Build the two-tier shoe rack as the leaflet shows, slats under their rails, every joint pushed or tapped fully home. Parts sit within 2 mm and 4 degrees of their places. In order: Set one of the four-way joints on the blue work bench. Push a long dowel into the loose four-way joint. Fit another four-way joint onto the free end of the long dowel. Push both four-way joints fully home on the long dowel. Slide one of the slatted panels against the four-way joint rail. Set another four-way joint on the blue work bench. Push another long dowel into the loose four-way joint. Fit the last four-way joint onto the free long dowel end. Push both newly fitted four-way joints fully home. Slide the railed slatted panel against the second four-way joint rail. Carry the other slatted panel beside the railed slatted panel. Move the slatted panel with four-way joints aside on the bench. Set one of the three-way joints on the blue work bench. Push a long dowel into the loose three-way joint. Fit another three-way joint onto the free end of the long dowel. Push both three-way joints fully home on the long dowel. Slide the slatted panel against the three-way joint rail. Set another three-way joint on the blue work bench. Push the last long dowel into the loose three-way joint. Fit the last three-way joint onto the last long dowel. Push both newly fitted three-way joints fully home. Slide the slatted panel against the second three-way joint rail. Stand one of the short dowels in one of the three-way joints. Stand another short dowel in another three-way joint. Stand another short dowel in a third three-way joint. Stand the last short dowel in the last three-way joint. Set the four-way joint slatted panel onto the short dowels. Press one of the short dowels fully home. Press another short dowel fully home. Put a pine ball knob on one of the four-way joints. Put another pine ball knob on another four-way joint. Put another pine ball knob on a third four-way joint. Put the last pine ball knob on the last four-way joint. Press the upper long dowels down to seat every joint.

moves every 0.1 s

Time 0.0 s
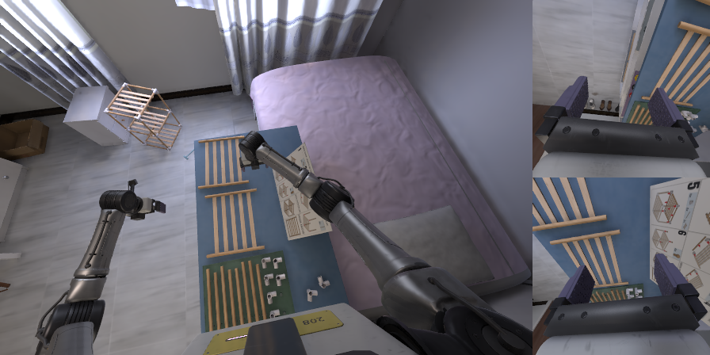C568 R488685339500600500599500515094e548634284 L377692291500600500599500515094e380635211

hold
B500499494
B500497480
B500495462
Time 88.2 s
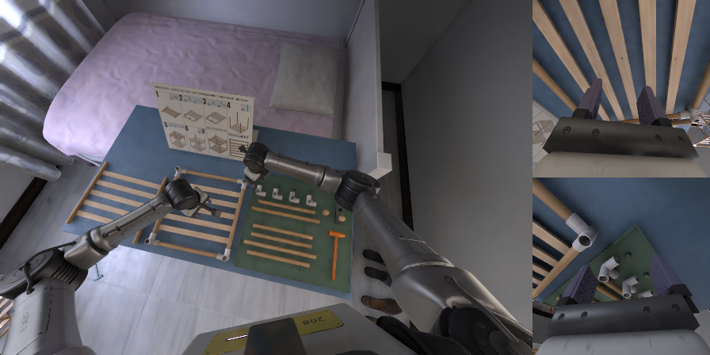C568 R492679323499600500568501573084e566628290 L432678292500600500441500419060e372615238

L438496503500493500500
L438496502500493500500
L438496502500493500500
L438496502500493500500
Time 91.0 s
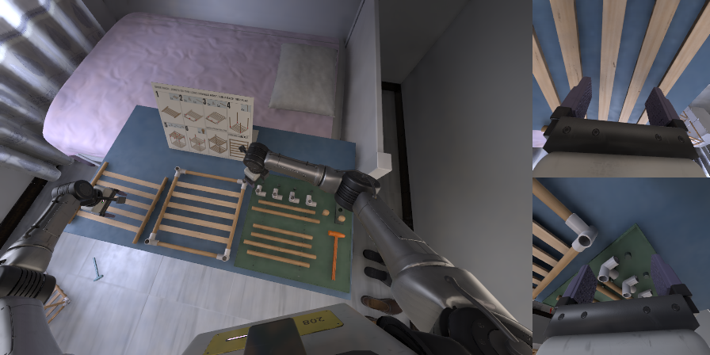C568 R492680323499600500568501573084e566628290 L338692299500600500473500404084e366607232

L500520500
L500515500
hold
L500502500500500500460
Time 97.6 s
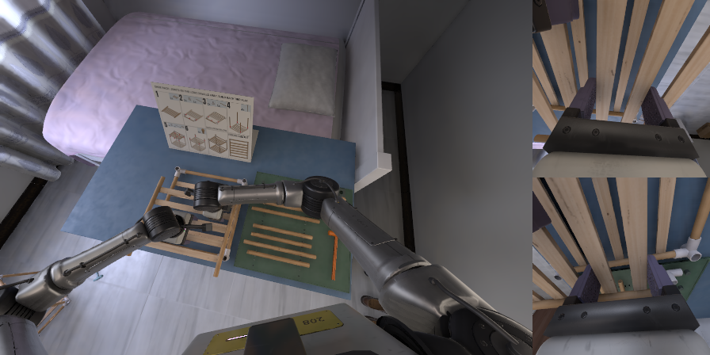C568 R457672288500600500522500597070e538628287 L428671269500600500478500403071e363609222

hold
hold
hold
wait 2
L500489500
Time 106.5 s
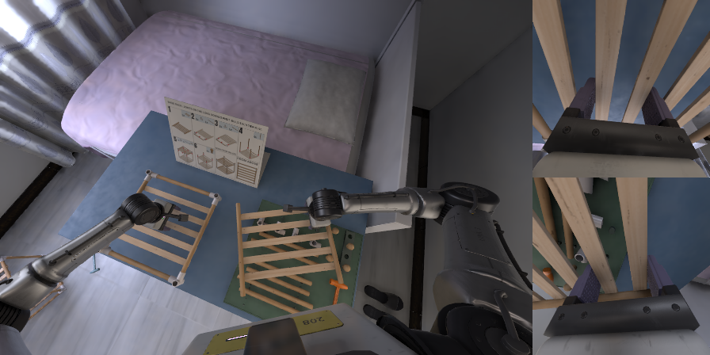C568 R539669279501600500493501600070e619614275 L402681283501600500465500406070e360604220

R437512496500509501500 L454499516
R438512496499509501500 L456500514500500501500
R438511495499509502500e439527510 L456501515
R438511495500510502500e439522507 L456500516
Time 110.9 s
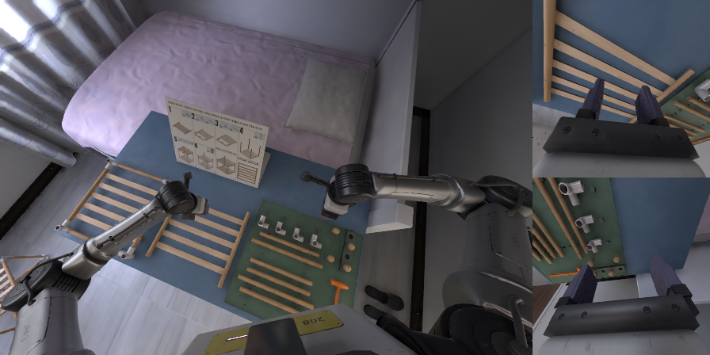C568 R551640285500600500536500593084e629602273 L439669286500600501600500502050e374620234

R557473508 L562502490500463499500
R558473508 L562502490499463500500
R558472508 L563503490499463500500
R558472508 L563504490500463500500e551529515
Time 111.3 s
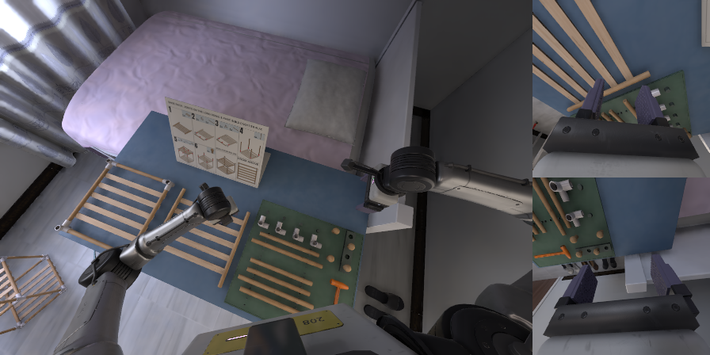C568 R576628288500600500536501593084e647580253 L466670281500600500584500554050e394637239

R557473508 L562507490500464500500e547519519
R556474508 L559508491500465500500e542510524
R552475508 L553510492500468500500e539509518
R545478506 L544512493500472500500e538512505
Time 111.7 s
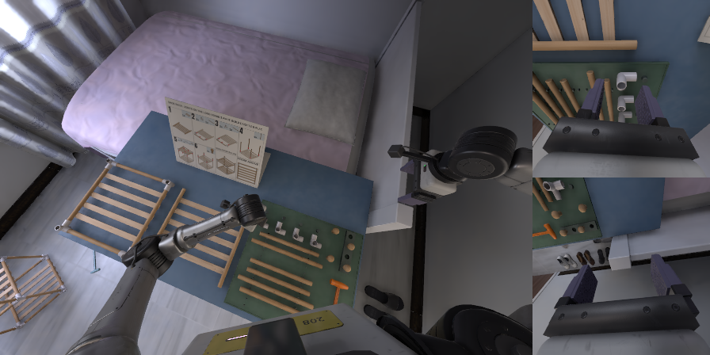C568 R599617291500600499536501593084e653562232 L490674277500600500549500587050e414643247

R527487503 L528517494500481500500e527513494
R509496501 L514520496500489500500e514510491
L503514499500495500500
hold
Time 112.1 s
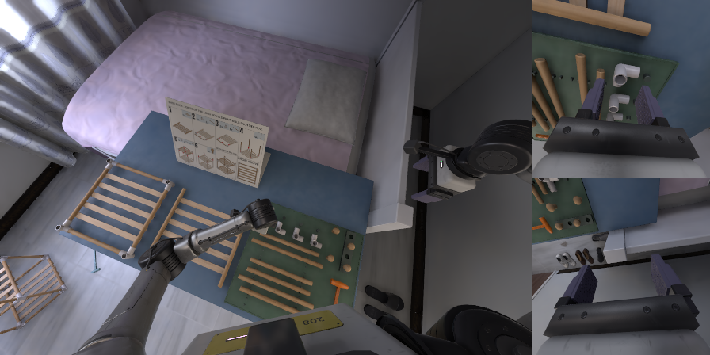C568 R604615291500600499536501593084e654558227 L496681276499600500535501594050e422647245

hold
hold
hold
hold
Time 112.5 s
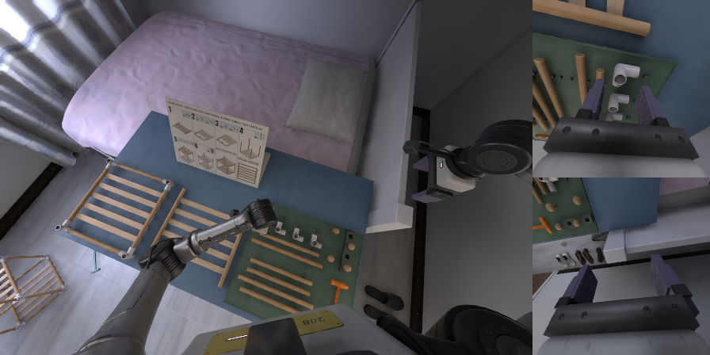C568 R604615291500600499536500593084e654558227 L496680276500600500535500594050e422647245

hold
L494514500500501500484
L488527500
L489525499500501500500
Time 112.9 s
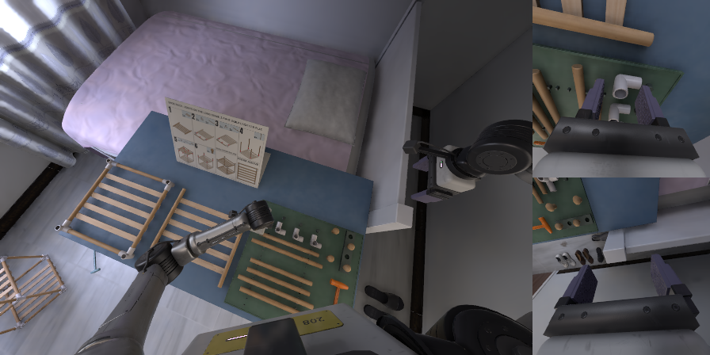C568 R604616291500600499536501593084e654558227 L493688276500600500536501593050e420648243

L496516500
L501508501
L501503500500500500460
L500501500
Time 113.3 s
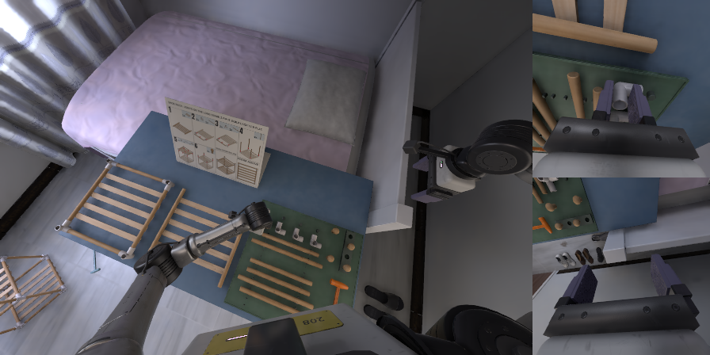C568 R604615291500600500536500593084e654558227 L493690276500600500537500593021e419648241

hold
hold
R480505510500500500460 L500486500e497497505
R458510519500500500460 L497472501500501500500e495494509
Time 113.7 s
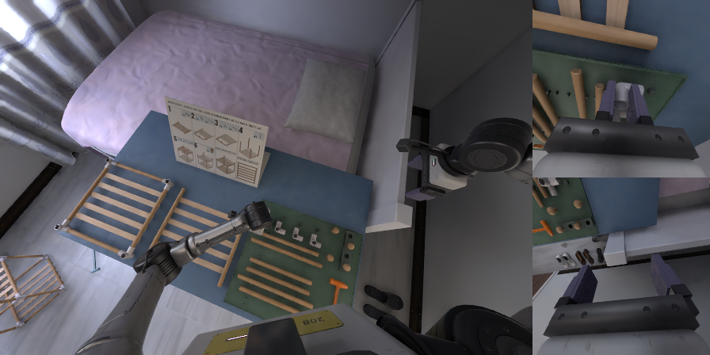C568 R598617294500600499536501593084e653561231 L493687275500600500537500593020e418648242

R444513526500500500460 L484464510500506500500e486488513
R442513527 L471467517500511500500e474481515
R442513526500500500460 L457478524500517500500
R443513525501500500460 L447490529500522500500
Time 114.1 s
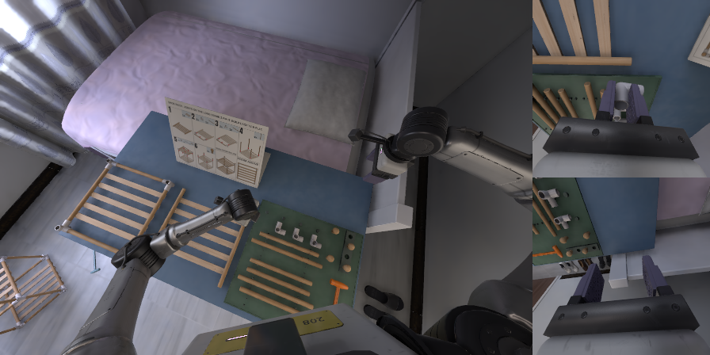C568 R574622305500600499536501593056e644581258 L479675284500600500555500584020e408640248

R442514524501500500464 L442495532500523500500
R441515522 L442497532500523500500
R441518514 L443498532500523500500
R442521504 L443497532500524500500
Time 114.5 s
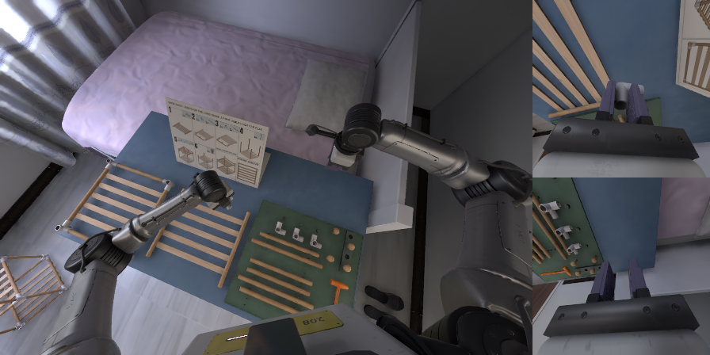C568 R549629314500600500536500593025e626596280 L455674298500600500580500560020e391628249

R444525491 L443497531500524500500
R447527481 L443497531500523500500
R452528471 L443498532501523501500e480474502
R455529465e466520510 L444498532501523501500
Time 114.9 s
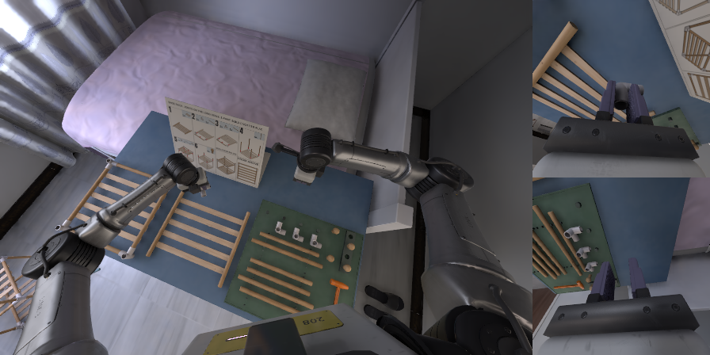C568 R527641305501600500536500593025e608608289 L430673313500600500595500530020e381617249

R457529463e466515510 L449499529500522500500
R458529463e463520507 L456502525500519500500
R458529462 L468509517501514500500
R459529460 L480514510500509500500
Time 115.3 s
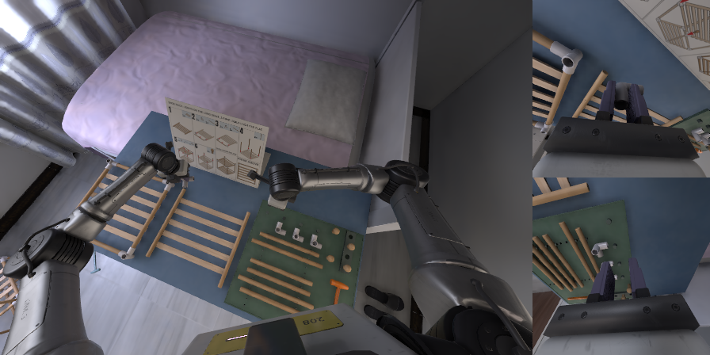C568 R508654289500600500536500593025e591617292 L414675322501600500600499506020e378611250

R465528456 L492511504
R472527452
R483525446 L501500500501501501500
R493522442
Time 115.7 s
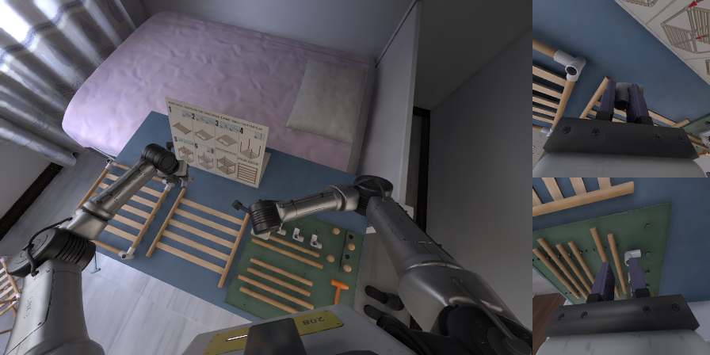C568 R497665268500600500536500593025e577630287 L412677323500600501600500503020e379612251

R504518440 L501500499500500500500
R512515440
R517514440
R519514440e503521472
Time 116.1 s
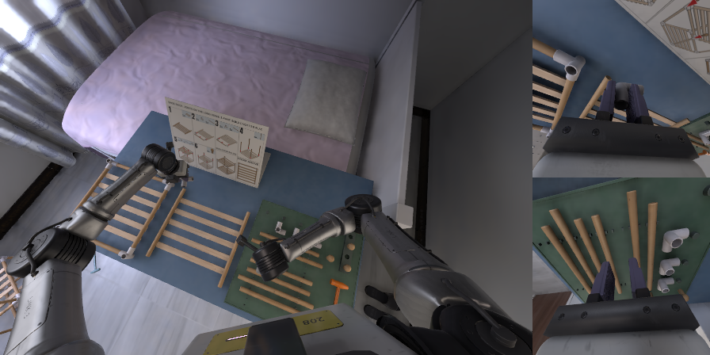C568 R502672242500600500536500593025e575641275 L413677323500600500600500503020e379612251

R519514441e503520471
R518514443e502520469
R516514449e502517470
R513515458e503513474
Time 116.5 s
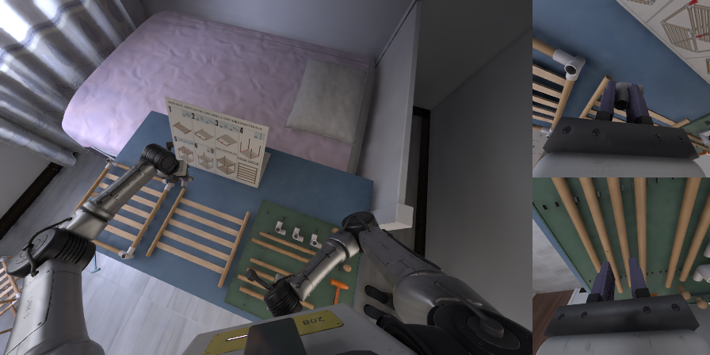C568 R509678218500600500536500593025e576649263 L413677323500600500600500503020e379612251

R508518473e505508483
R505520486e505504490
R502513495 L500500501
R501505499
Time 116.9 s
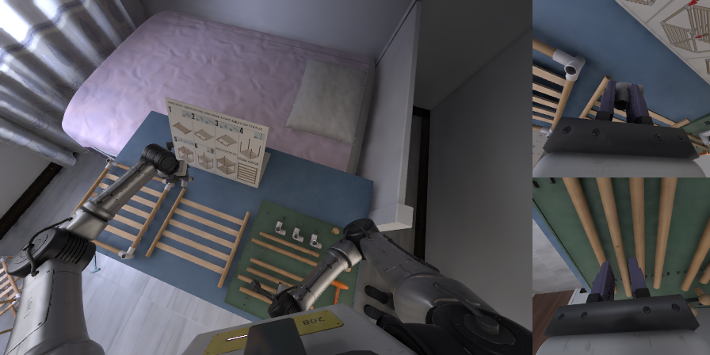C568 R510684213500600500536500593025e577651257 L413677323500600500600500503020e379612251

hold
hold
hold
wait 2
R500515500500501500500
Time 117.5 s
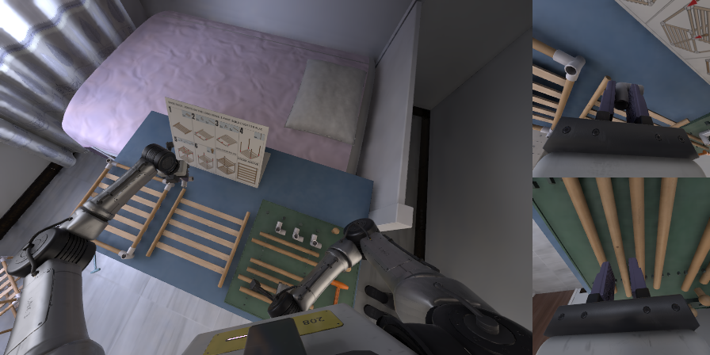C568 R510685213500600500536500593025e577651257 L413677323500600500600500503020e379612251

R500529499
R501527499
R500516500500500501475
R499508500
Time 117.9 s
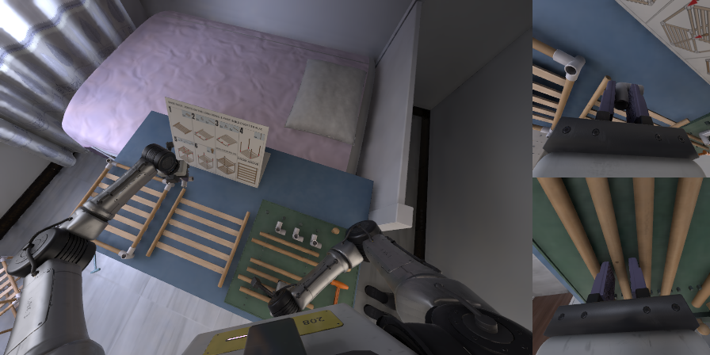C568 R510695213500600500537500593025e580651256 L413677323500600500600500503020e379612251

R500504500500500500500
hold
hold
hold
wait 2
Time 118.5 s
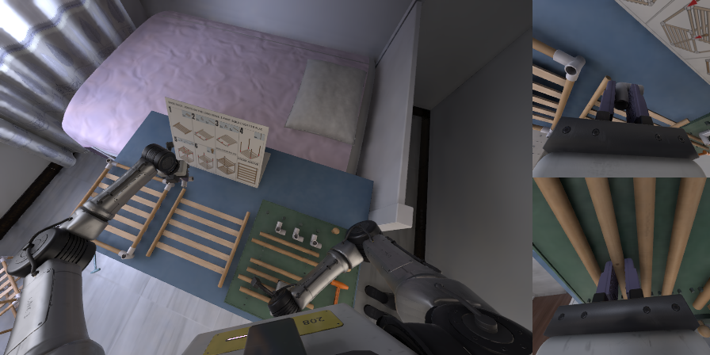C568 R510695213500600500537500593014e580651256 L413677323500600500600500503020e379612251

R500486500e496499504
R499471502e494498506
R493465514e490496512
R486468529
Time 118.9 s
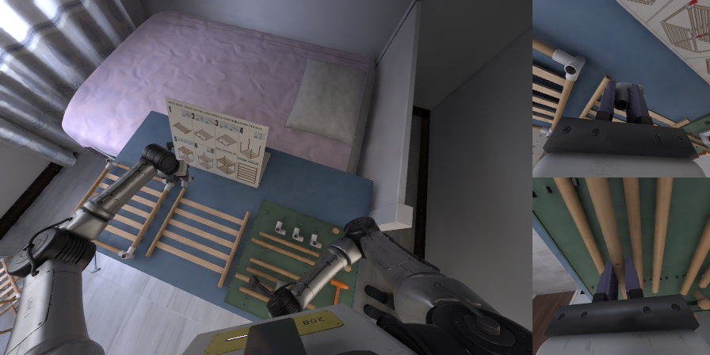C568 R508684216500600500537500593014e577650259 L413677323500600500600500503020e379612251

R479478544
R474490554
R472497558
R472498558e489481530
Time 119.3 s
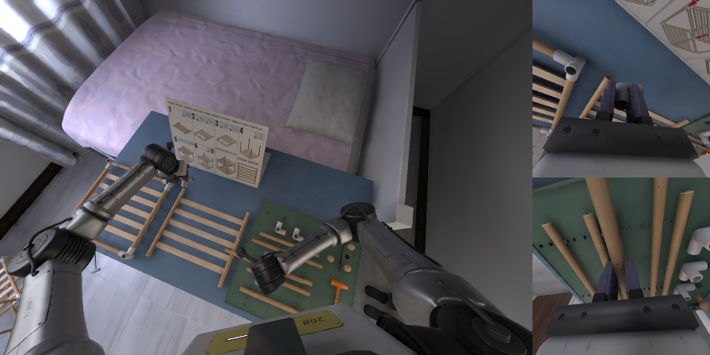C568 R498679239500600500537500593014e573645270 L413677323500600500600500503020e379612251

R472498558e488480529
R472498559
R472499559
R472499559
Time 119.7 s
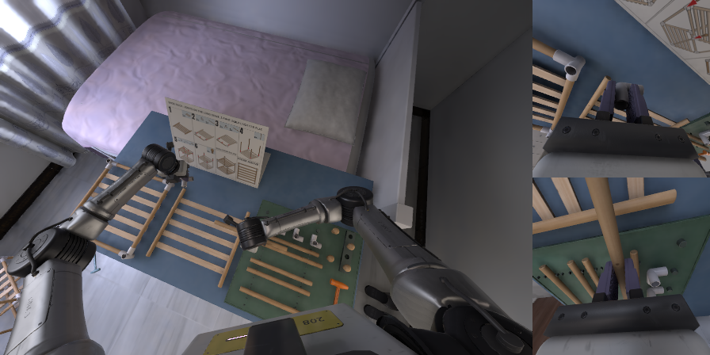C568 R487679265500600500537500593014e567637281 L413677323500600500600500503020e379612251

R472498559
R473498558
R473498558
R472499557
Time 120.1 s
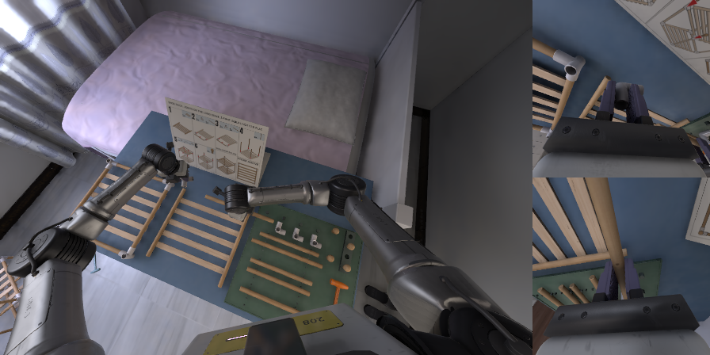C568 R475678290500600499537500593014e559630288 L413677323500600500600500503020e379612251

R473500551501499500500e472483512
R475502543e472485509
R478507531e473491503
R481510518e476496498
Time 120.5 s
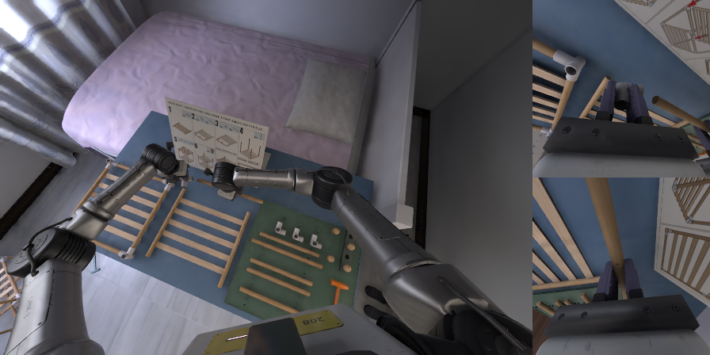C568 R466680307500600500536500593014e546624292 L413677323500600500600500503020e379612251

R488508507
hold
R501502500500500500500
R501501500
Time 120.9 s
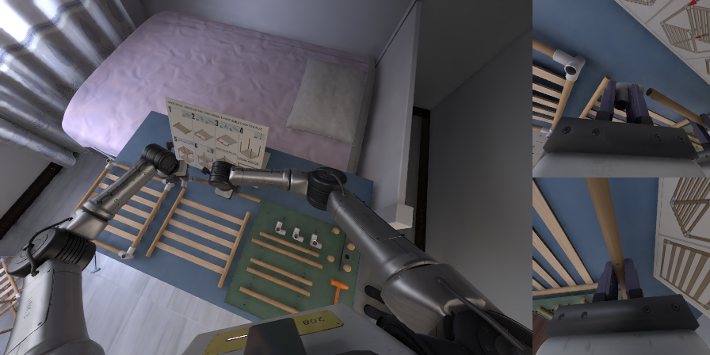C568 R464681308500600500536500593014e543624291 L413677323500600500600500503020e379612251

hold
hold
hold
hold
L505501499500500499500
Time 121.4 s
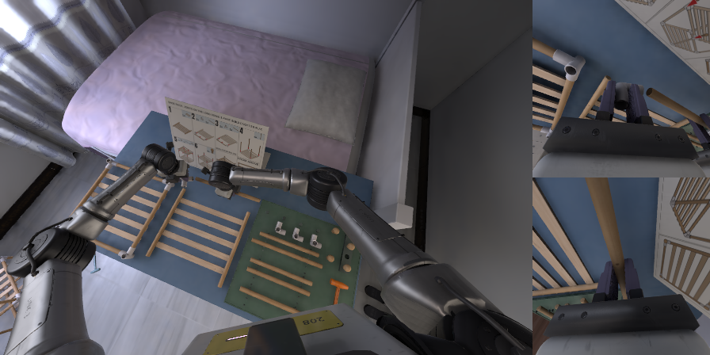C568 R464681308500600500536500593014e543624291 L413677323500600500600500503020e379612251

L509501497500499499500
L508501498
hold
L501500504
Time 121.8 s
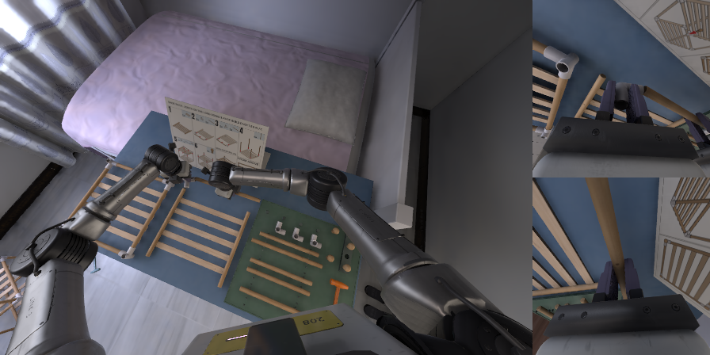C568 R464681308500600500536500593014e543624291 L415677322501600500600499504020e379612251

L502500507500501500500
L504500508500506500500
L504500506500511500500
L503499505500513500500
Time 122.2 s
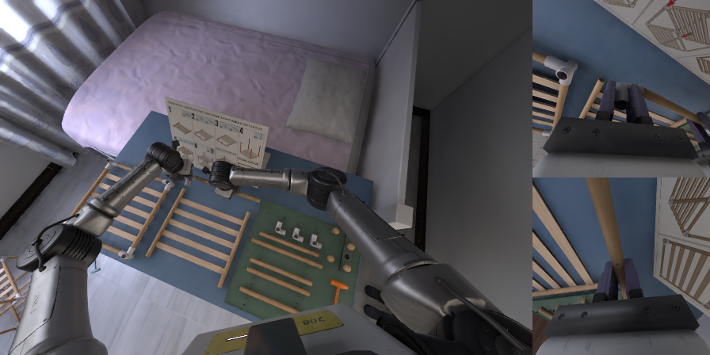C568 R464681309500600500537500593014e543624291 L417677325501600500600499495020e381612254

L503499504501513499500
L504500504501513499500
L504500503500513500500
R500500499 L504500503500513500500
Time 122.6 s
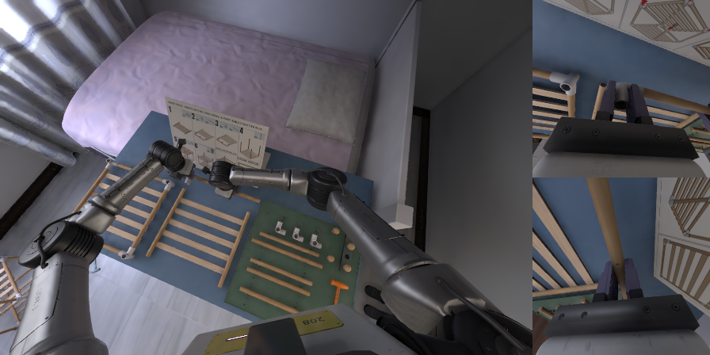C568 R464681309500600500537500593014e543624291 L418677326501600500597499476020e382612255

L504500503500512500500
R498500500 L504500501500507499500
R496500501500498501500 L504500498500502498500
R495500501 L504500496500500498500
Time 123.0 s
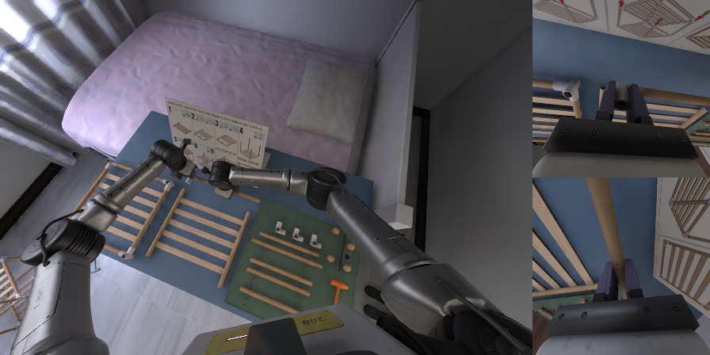C568 R463681309500600500537500593014e542624291 L419677327501600499594498465020e383612256

R495499501500499502500 L505500496
R495499501 L507500497
hold
L507500497499501497500
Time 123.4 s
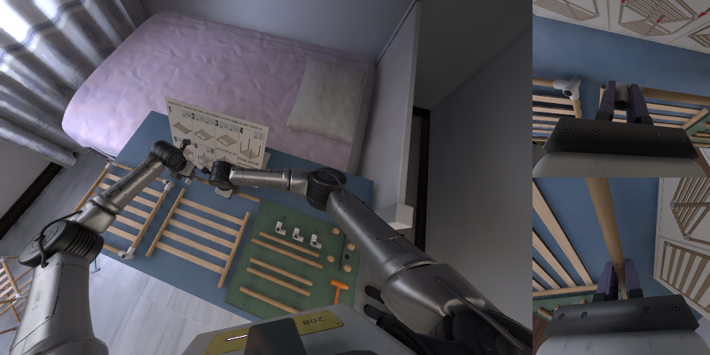C568 R463682309499600500536500593014e542624291 L419677326501600500594499465020e382612255

hold
hold
R495499501501501501520 L507501498
hold
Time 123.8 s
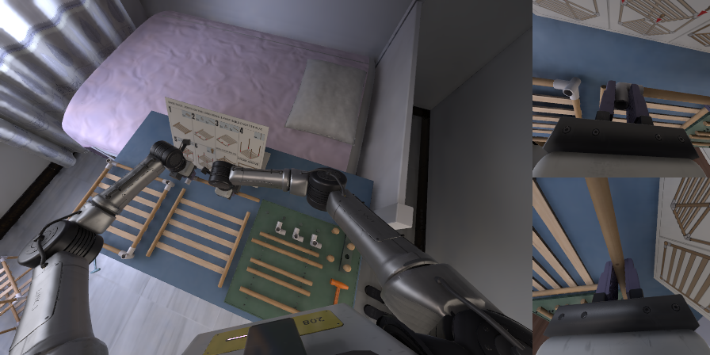C568 R463682309499600500536500593014e542624291 L419677326501600500594499465020e382612255

R495498502
hold
R500500501500500500500
hold
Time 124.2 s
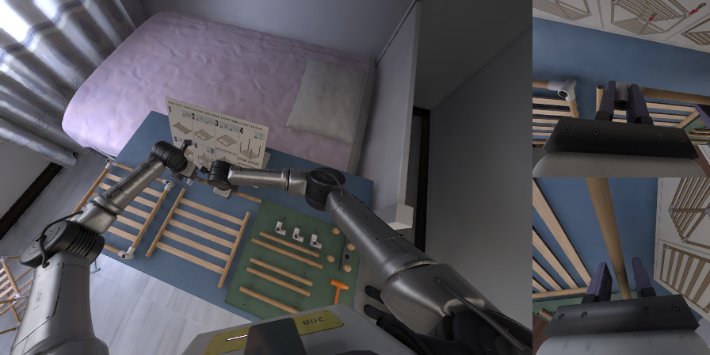C568 R462681309498600501536500593034e541624291 L421677325503600499593497464020e383612255

hold
hold
R501485499
R504472498500498500516
R517471490500489500500
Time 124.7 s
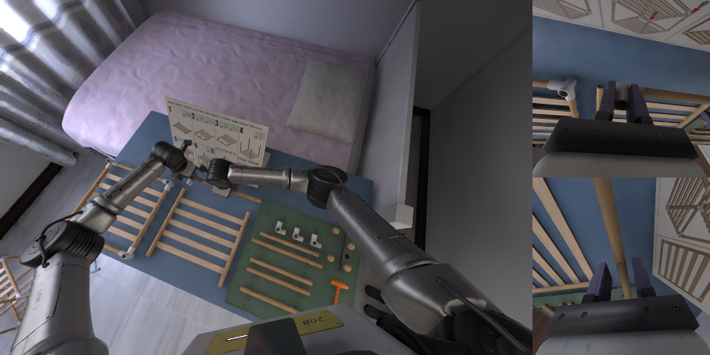C568 R462675308498600501535500594034e543622293 L420677325503600499593497464020e383612255

R533479481500479499500
R547491471500470499500
R554500467500465499500
R557505465500463499500e555494504
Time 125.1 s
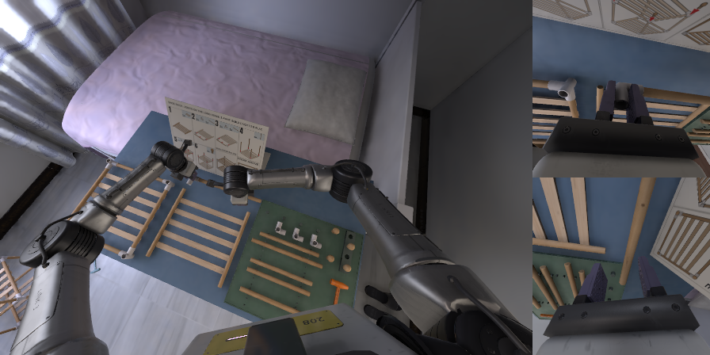C568 R480670297499600501496499600050e562621296 L420677325503600499593497464020e383612255

R557505465500463499500 L497500501
R558505465499463499500 L479501508501500501500
R557505464499463499500 L463502513501500503500
R556506464499463499500 L470501510
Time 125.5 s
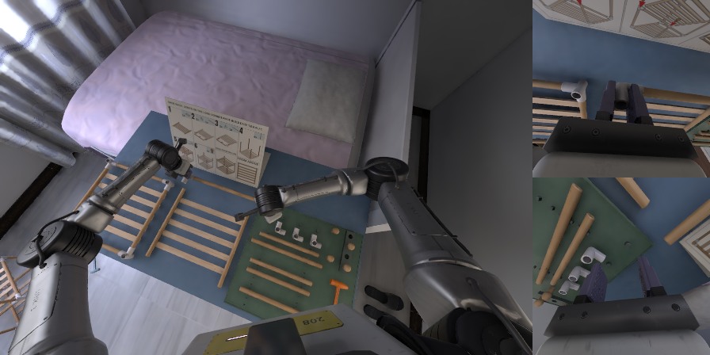C568 R504672282499600501445499583050e584617295 L412678328501600500593499464020e382611255

R555506465500464500500
R552508468500467500500
R545510473499471499500
R529515482499479499500
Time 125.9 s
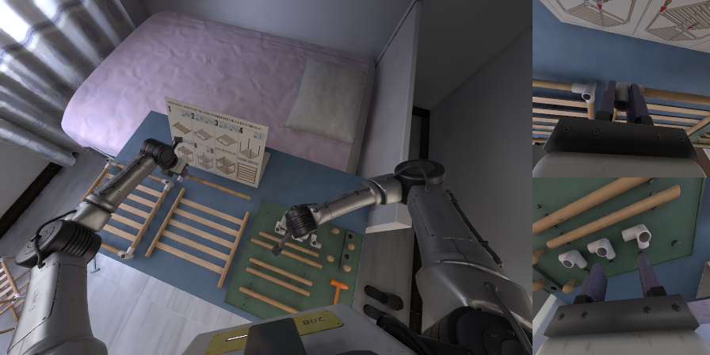C568 R525675268499600500412499547050e602612290 L410678329501600500593499464020e382611255

R516519490500487499500
R507514495
hold
hold
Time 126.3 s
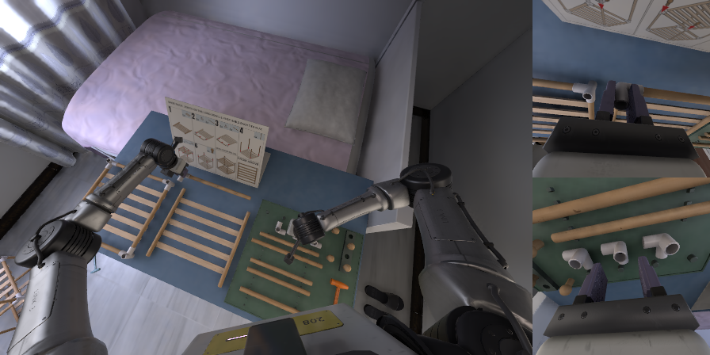C568 R529681265500600500407500537050e605613288 L410678329500600500593500464020e382611255

hold
hold
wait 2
R497513494500499501484
R495526489
